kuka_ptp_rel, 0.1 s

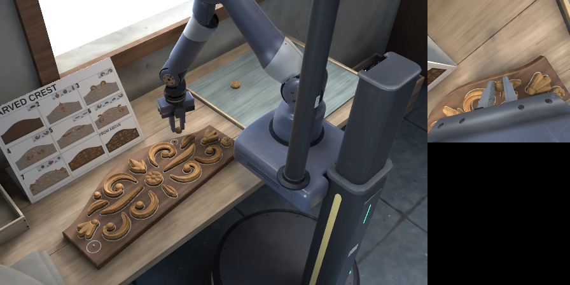R joints -30 50 103 -1 28 50, 398 191 70, 0 -1 -100, -33 -94 1, 21. Torso joints 572. Base. Camera -533 879 1136, 52 -48 -70, -67 -74 0

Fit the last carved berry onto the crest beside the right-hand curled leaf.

PTP_REL {A1 -0.76, A2 0.46, A3 -0.28, A4 0.04, A5 -0.20, A6 1.01}
GRIP(0.0)
